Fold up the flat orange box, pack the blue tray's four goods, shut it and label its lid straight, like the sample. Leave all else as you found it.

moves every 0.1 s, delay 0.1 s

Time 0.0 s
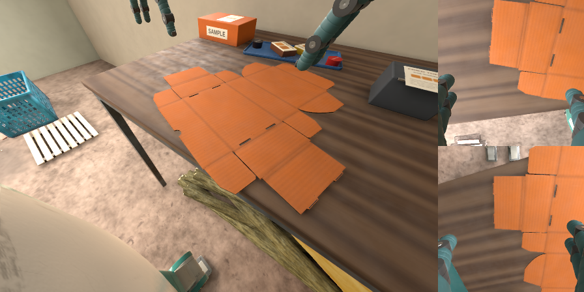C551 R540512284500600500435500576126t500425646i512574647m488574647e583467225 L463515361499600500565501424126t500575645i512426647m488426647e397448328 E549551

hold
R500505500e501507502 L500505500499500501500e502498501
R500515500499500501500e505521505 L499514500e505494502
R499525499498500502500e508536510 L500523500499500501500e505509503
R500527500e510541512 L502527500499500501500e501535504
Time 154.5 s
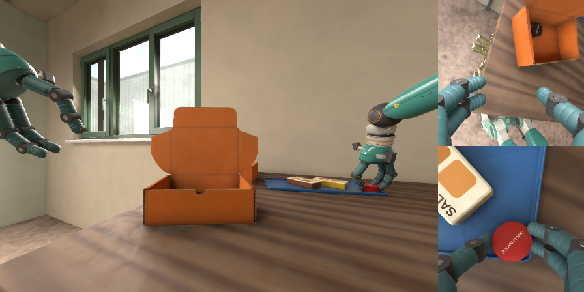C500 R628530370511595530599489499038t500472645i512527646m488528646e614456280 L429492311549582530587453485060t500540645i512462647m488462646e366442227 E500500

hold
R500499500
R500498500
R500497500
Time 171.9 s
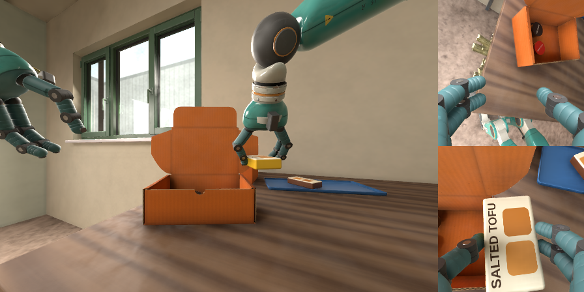C500 R523504337506582556599490504056t500463645i512536647m488536646e586427287 L429492311549582530587453485060t500540645i512462647m488462646e366442227 E500500

R452499507500504500500e450502513
R455501507500504500500
R468514505500503501500
R482530503
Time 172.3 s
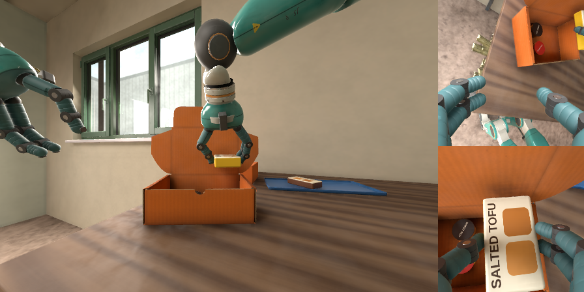C500 R502504340510583556599490497056t500463645i512536647m488536646e564428293 L429492311549582530587453485060t500540645i512462647m488462646e366442227 E500500

R493541502
R498545501501500500500
R500541500e489520508
R501534499
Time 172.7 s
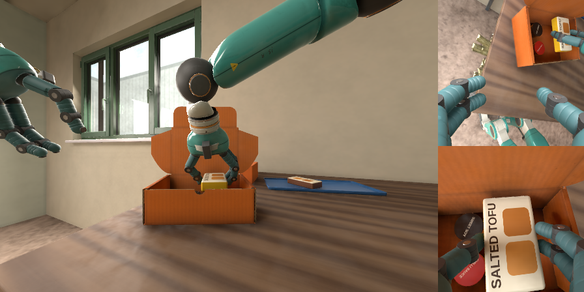C500 R497518341511583555599490496056t500463645i512536647m488536646e556437298 L429492311549582530587453485060t500540645i512462647m488462646e366442227 E500500

R501523500
R500514500
hold
R500502499
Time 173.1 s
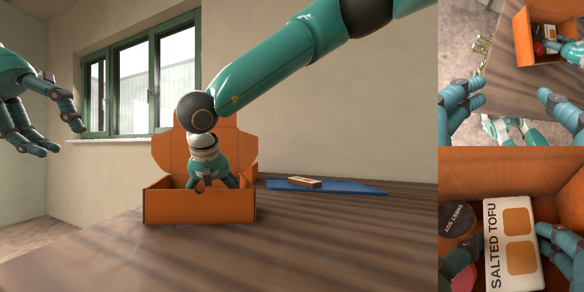C500 R497531341511582556599490496056t500463645i512536647m488536646e554443300 L429492311549582530587453485060t500540645i512462647m488462646e366442227 E500500

hold
hold
R500500500500500500500
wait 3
Rt500506499i500496500m500495500
Rt500501500i500499500m500499500
Rt500499500i500501500m500501500
Rt500497500i500502500m500502500
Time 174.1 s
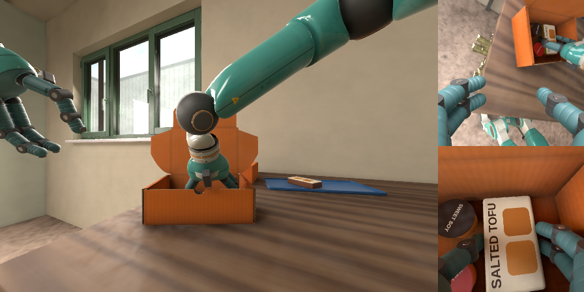C500 R497531341510582556599491496058t500462645i512537647m488537646e554443300 L429492311549582530587453485060t500540645i512462647m488462646e366442227 E500500

Rt500497500i500504500m500504500
Rt500496500i500505500m500505500
Rt500495500m500503500
Ri500502500
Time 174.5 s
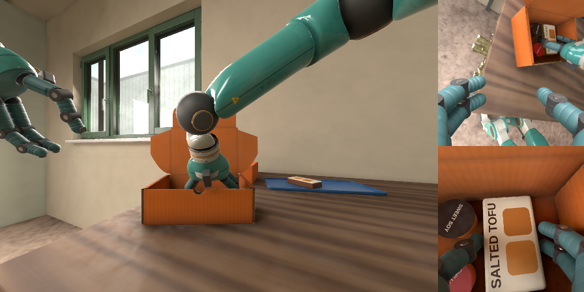C500 R497531341510582556599491496065t500459645i512541647m488541646e554443300 L429492311549582530587453485060t500540645i512462647m488462646e366442227 E500500

Rt500496500
hold
hold
hold
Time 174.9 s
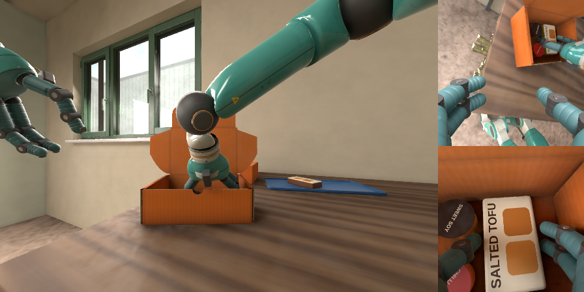C500 R497531341510582556599491496069t500456645i512542647m488541646e554443300 L429492311549582530587453485060t500540645i512462647m488462646e366442227 E500500

R500498500t500499500
R500491499499500499500
R500480499t500501500
R501465498t500502500
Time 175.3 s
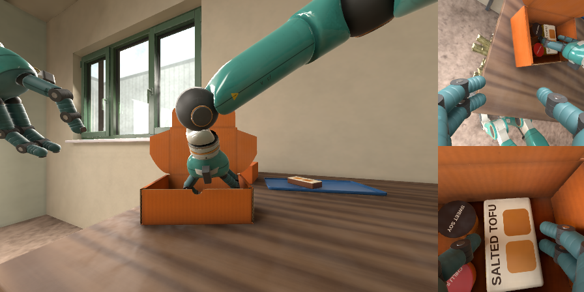C500 R497529340511582556599490496070t500455645i512542647m488541646e554442299 L429492311549582530587453485060t500540645i512462647m488462646e366442227 E500500

R501456497
R501452496
R508458496t500498500i500503500m500503500e514474487
R524473495499498500500
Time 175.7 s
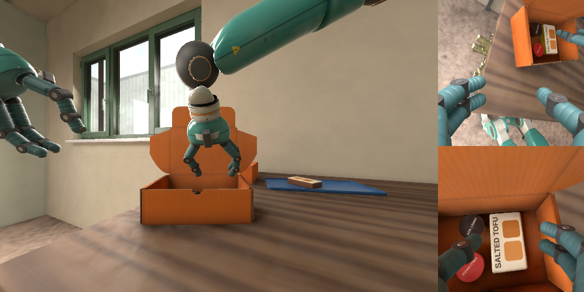C500 R498510339510582556599490496068t500457645i512542647m488542646e558433296 L429492311549582530587453485060t500540645i512462647m488462646e366442227 E500500

R538489495499497500500
R547497495499497500500
R550500495498497500500
R550501494498497499500e550498482
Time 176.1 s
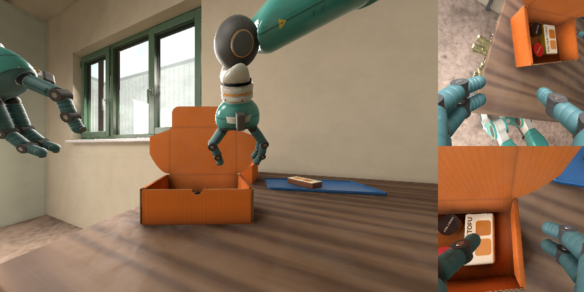C500 R515505337508583555600490500072t500455645i512545647m488544646e574427291 L429492311550582530587453485060t500540645i512462647m488462646e366442227 E500500

R549500494498496499500e548500479
R549499495498496500500e548504476
R548501498498496500500e546509475
R544501505498496500500e539510476
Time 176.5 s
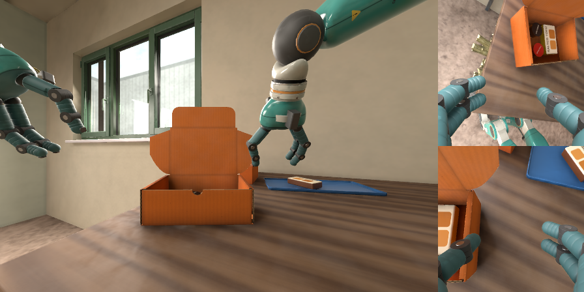C500 R536505334505585553599490506073t500455645i512545647m488544646e597428282 L429492311550581530587453485060t500540645i512462647m488462646e366442227 E500500

R539501514497495499500e530509480
R534501525497494499500
R529502534496493499500
R526502541496493500500
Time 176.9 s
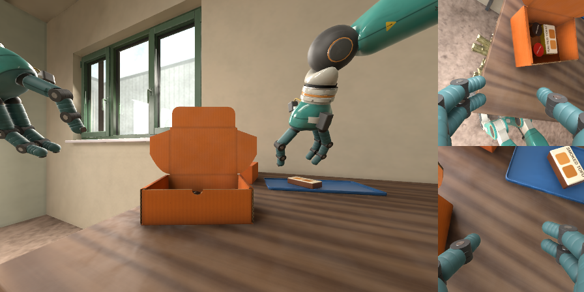C500 R552506342501587550598490515073t500455645i512545647m488544646e610432273 L429492311549582530587453485060t500540645i512462647m488462646e366442227 E500500

R524502544497492500500
R523502544497492499500
R522501545497492499500
R522501545497492500500e486511519
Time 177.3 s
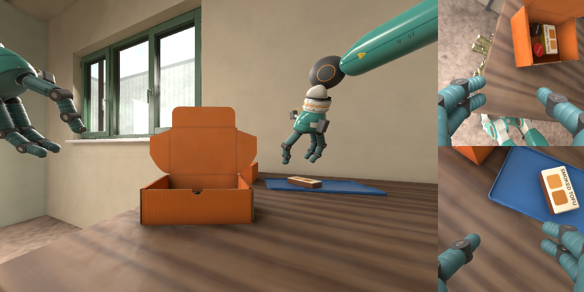C500 R563506361496590544596491527073t500455645i512545647m488544646e610437276 L429492311549582530587453485060t500540645i512462647m488462646e366442227 E500500

R523502544497492500500e483513521
R523502543497492499500
R524504541497493499500
R527509537498494500500
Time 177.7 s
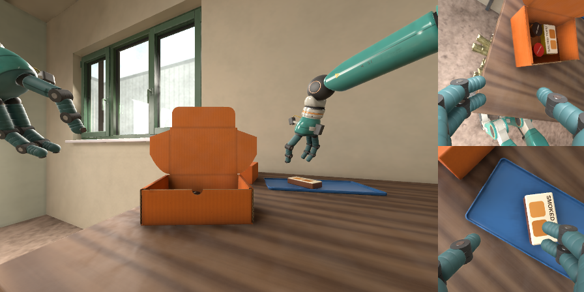C500 R572508380491592538592493539073t500455645i512545647m488544646e603444286 L429492311549582530587453485060t500540645i512462647m488462646e366442227 E500500

R530514530
R526514519501499499500
R519510511
R510505505
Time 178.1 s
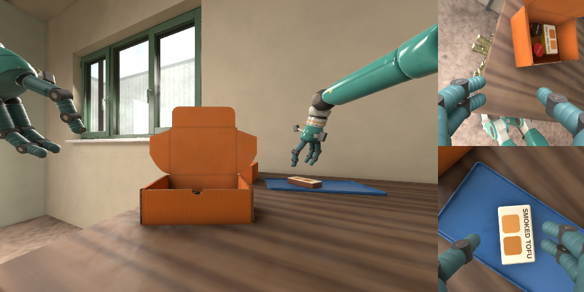C500 R583513391489593536590494543073t500455645i512545647m488544646e594455294 L429492311549582530587453485060t500540645i512462647m488462646e366442227 E500500

R503501501500500500500
hold
R500500500
R500502501
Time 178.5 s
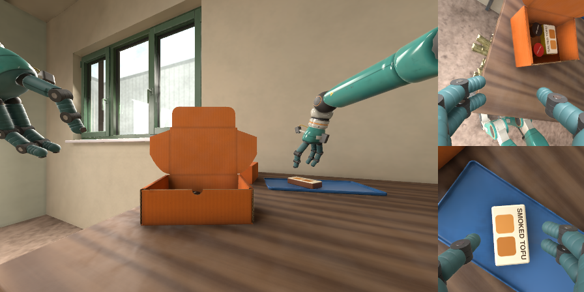C500 R585514391489593536590494543073t500455645i512545647m488544646e593457295 L429492311549582530587453485060t500540645i512462647m488462646e366442227 E500500

R500509501
R500517501
R501526500
R501530500
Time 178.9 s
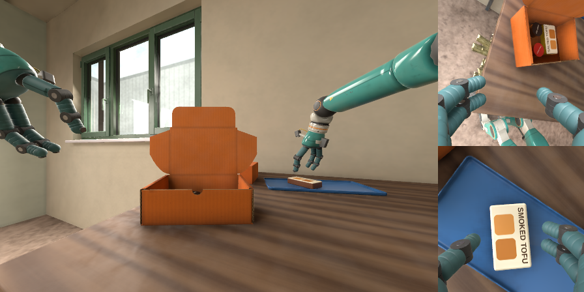C500 R585519392489593536590494543073t500455645i512545647m488544646e592459296 L429492311549582530587453485060t500540645i512462647m488462646e366442227 E500500

R500526500
R500519501
R500514500
R500511500
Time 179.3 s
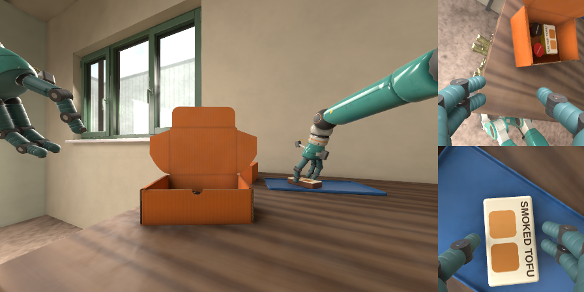C500 R585529392489593536590494543073t500455645i512545647m488544646e593464296 L429492311549582530587453485060t500540645i512462647m488462646e366442227 E500500

R500505500
hold
R500500500
Rt500506500i500494500m500494500
Rt500512500i500488500m500488500
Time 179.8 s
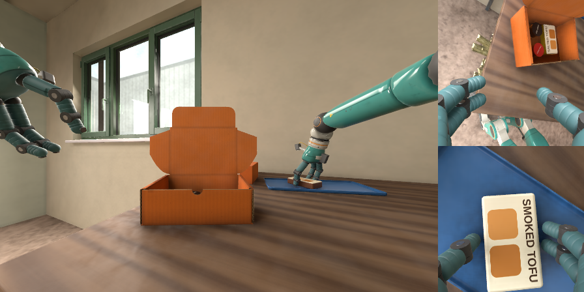C500 R585531392489593536590494543072t500455645i512545647m488544646e593466297 L429492311549582530587453485060t500540645i512462647m488462646e366442227 E500500

Rt500512500i500488500m500488500
Rt500501500i500499500m500499500
Rt500503500i500499500m500498500
Rt500507499i500497499m500496499
Rt500509498i500494499m500494499
hold
Rt500510499i500492499m500492499
Rt500509499
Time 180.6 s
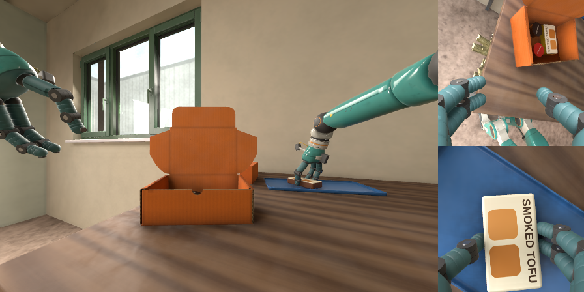C500 R585531392489593536590494543057t500463645i512537647m488537646e592466297 L429492311549582530587453485060t500540645i512462647m488462646e366442227 E500500

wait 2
R500499500
R500498500
R500497500
R500495500
R500492500
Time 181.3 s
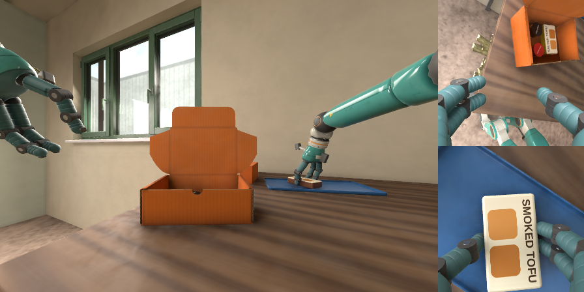C500 R585531392489593536590494543056t500463645i512536647m488536646e593465296 L429492311549582530587453485060t500540645i512462647m488462646e366442227 E500500

R500487500
R500481500
R500473500
R500471500
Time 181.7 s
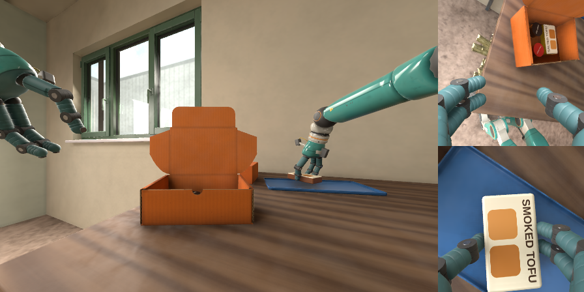C500 R585525392489593536590494543056t500463645i512536647m488536646e593463296 L429492311549582530587453485060t500540645i512462647m488462646e366442227 E500500

R500483499
R500495500
hold
R500500500
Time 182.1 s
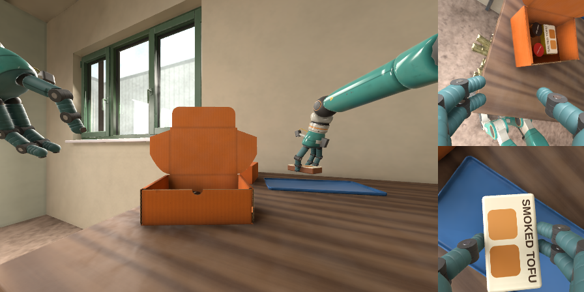C500 R585518392489593536590494543056t500463645i512536647m488536646e593459296 L429492311549582530587453485060t500540645i512462647m488462646e366442227 E500500

R499498499
R496492497
R490484494
R483474490e507476491 Le500500499
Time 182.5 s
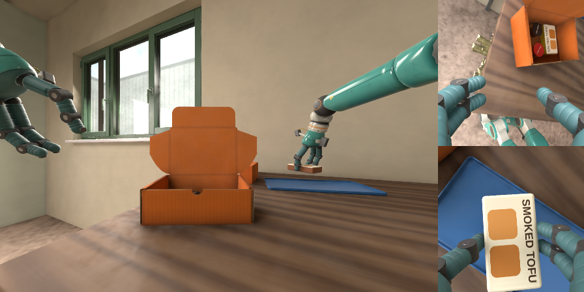C500 R584516391489593536590494543056t500463645i512536647m488536646e593458295 L429492311549582530587453485060t500540645i512462647m488462646e366442227 E500500

R478470484500501500500
R476474476500503500500
R477484469500504500500
R477494463500506500500
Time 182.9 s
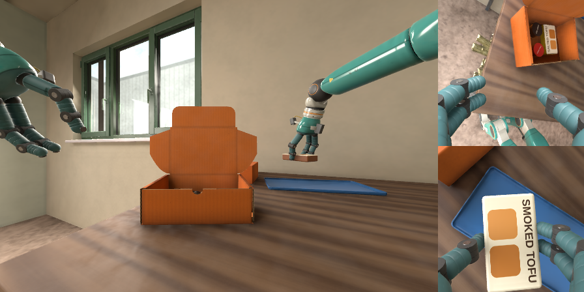C500 R576505384490592537591493541056t500463645i512536647m488536646e598447290 L429492311549582530587453485060t500540645i512462647m488462646e366442227 E500500

R476499458499507500500
R476501456499507500500e515483480
R476502457500507501500e511483482
R476502457500507501500
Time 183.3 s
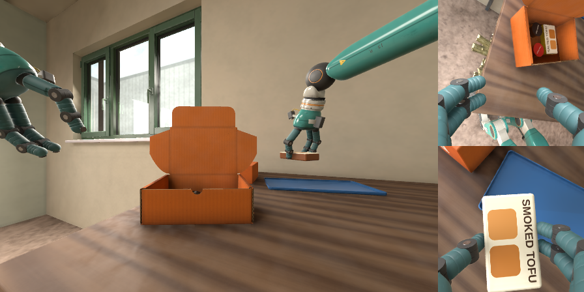C500 R566504367494592538595493532056t500463645i512536647m488536646e606438281 L429492311550582530587453485060t500540645i512462647m488462646e366442227 E500500

R476502457499507500500
R477501457499507500500
R476501458499507500500
R473501464499507501500
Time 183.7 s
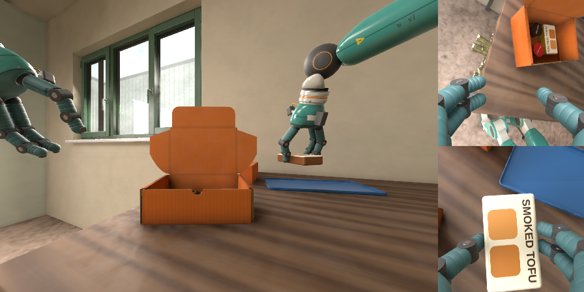C500 R555504348498592539597493522056t500463645i512536647m488536646e609433275 L429492311549582530587453485060t500540645i512462647m488462646e366442227 E500500

R469501471499506501500e485488505
R465500481500505500500
R460500490500505500500
R455499499499505500500
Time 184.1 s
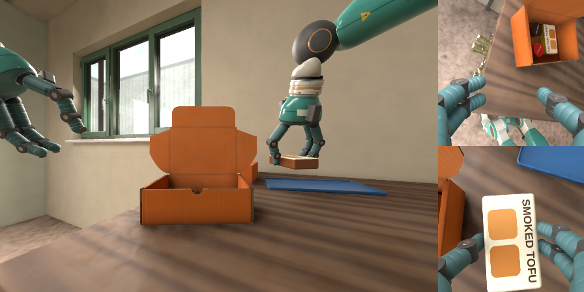C500 R544505336501592538599494513056t500463645i512536647m488536646e603428277 L429492311549582530587453485060t500540645i512462647m488462646e366442227 E500500

R453499506499504500500e455493523
R451499508500503500500e453494520
R451499508500503501500e453497517
R451499507500504501500
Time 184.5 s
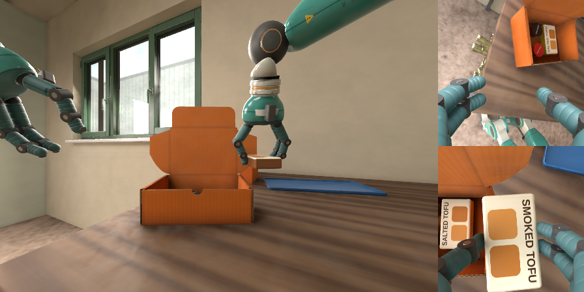C500 R522504337504592538600493506056t500463645i512536647m488536646e585425286 L429492311549582530587453485060t500540645i512462647m488462646e366442227 E500500

R452499507500504501500
R455502507500503500500
R463510506500502500500
R478526504
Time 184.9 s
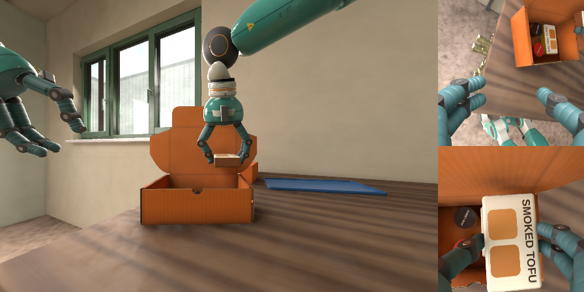C500 R504504339506593537600494501056t500463645i512536647m488536646e565427292 L429491311549582530587453485060t500540645i512462647m488462646e366442227 E500500

R493539502
R500540501e492516508
R501533500
R500522499
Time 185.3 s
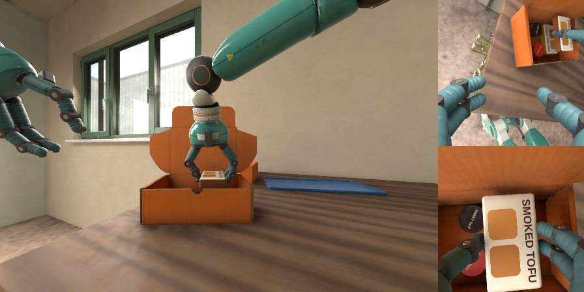C500 R496519341506593537600493500056t500463645i512536647m488536646e557434296 L429491311549582530587453485060t500540645i512462647m488462646e366442227 E500500

R500513499
hold
hold
hold
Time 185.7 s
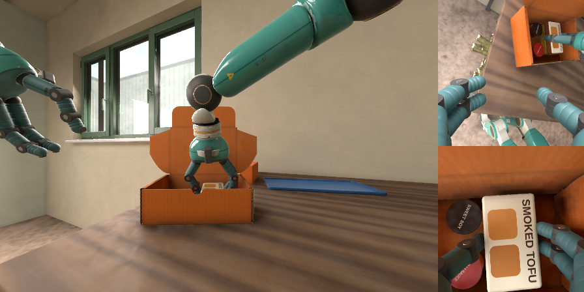C500 R496525341506593537600494500056t500463645i512536647m488536646e556437298 L429492311549582530587453485060t500540645i512462647m488462646e366442227 E500500

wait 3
R500499501
hold
hold
Rt500508499i500494499 L502497506497498498500
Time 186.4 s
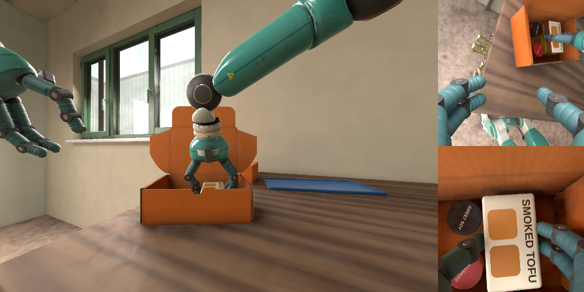C500 R496525341506593537600494500056t500463645i512536647m488536646e556437298 L429492311549582530587453485060t500540645i512462647m488462646e366442227 E500500

Rt500504500i500497500m500497500 L505494513493497495500
Rt500499500i500501500m500501500 L508492520490495492500
Rt500498500i500502500m500502500 L510490525488494491500
Rt500497500i500503500m500503500 L510489528487493490500
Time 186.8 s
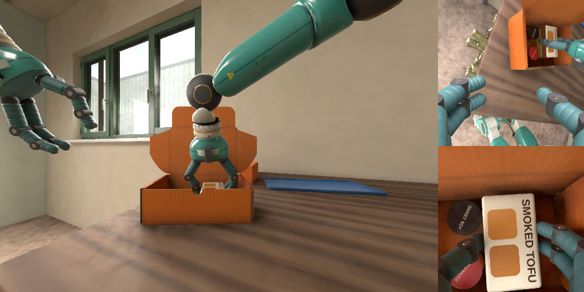C500 R496525341506593537600494500058t500462646i512537647m488537647e556437298 L431489316554580525584446493060t500540645i512462647m488462646e365446235 E500500

R500499500t500497500i500504500m500504500 L510489528486493490500
R500492499t500496500i500504500m500504500 L511489527486493490500
R501482498 L511489527487493490500
R501467497 L511489527487493489500
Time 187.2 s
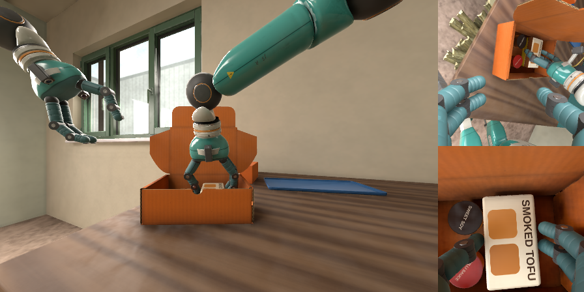C500 R496524341506593537600494500065t500459646i512541647m488541647e556436297 L436484327564576515574434513060t500540645i512462647m488462646e367456253 E500500

R500458495500502500500t500503500i500496500m500496500 L511489526487493489500e515508531
R497462491500505500500t500507500i500495500m500495500 L510489527487493490500
R495474487500509501500t500503500i500497500m500497500 L510489527487493490500
R492487483500514502500t500507499i500494499m500494499 L510490527487493490500
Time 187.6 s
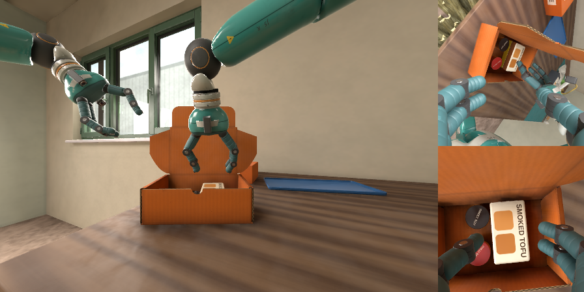C500 R496510339506593537600494498065t500458646i512540647m488540647e558429294 L440480337573568508562429532060t500540645i512462647m488462646e374460267 E500500

R489497480499517502500t500499500i500499500m500499500e482491494 L511490527487493490500
R488502479499519502500i500501500m500501500 L511489526487493490500
R489502479500519502500 L510489525487494490500
R489502478499519502500 L509492521489495491500
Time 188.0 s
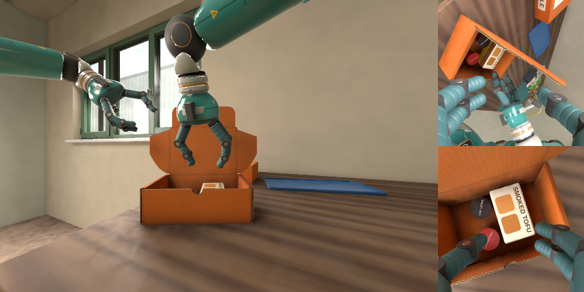C500 R492505330513593534596497473057t500462645i512537646m488537646e552424291 L445474350583555503545429554060t500540645i512462647m488462646e382463279 E500500

R489501479499519503500 L507494516492496494500
R490501482500517502500 L503496509496497497500
R492501485500513501500
R496501491499507501500
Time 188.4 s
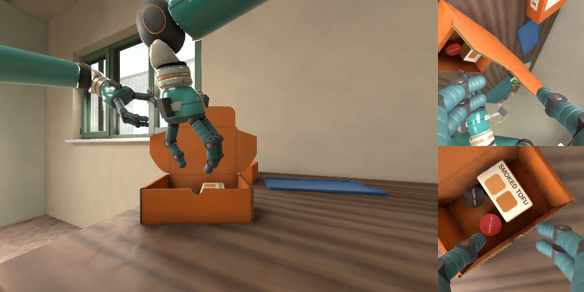C500 R487506321519594530585500448060t500461646i512538646m488538646e544423289 L448471357588547501535433565060t500540645i512462647m488462646e389464285 E500500

L500501500
hold
hold
R500513500 L507501500
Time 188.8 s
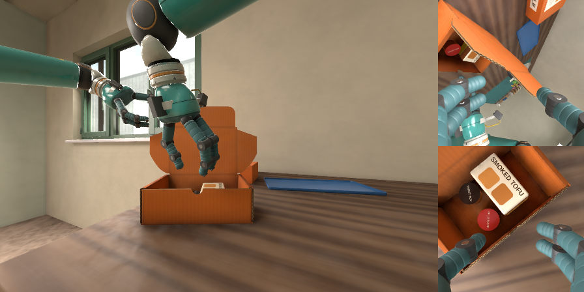C500 R486506319520594528582500442060t500461646i512538646m488538646e543423289 L448471357588547502535433565060t500540645i512462647m488462646e389464285 E500500

R501526501 L515502500
R502531501 L524504501
R501528501500499500500e494510505 L530505501
R501521500500495500500 L533505500499500500500
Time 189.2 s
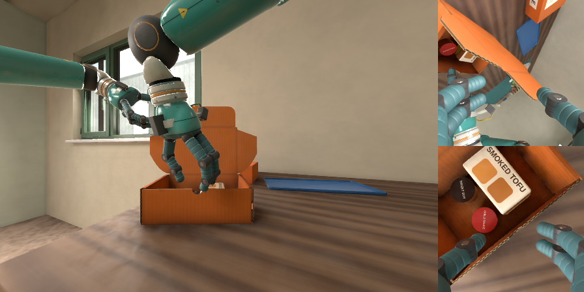C500 R487515319520594528582500442060t500461646i512538646m488538646e542427291 L454472358588547502535433565060t500540645i512462647m488462646e390465286 E500500

R502512500501490500500 L531504500
R503506499500487500500 L526504501
R503501500500486500500 L519502500501500499500
R502500500500491500500 L509502499506502499500
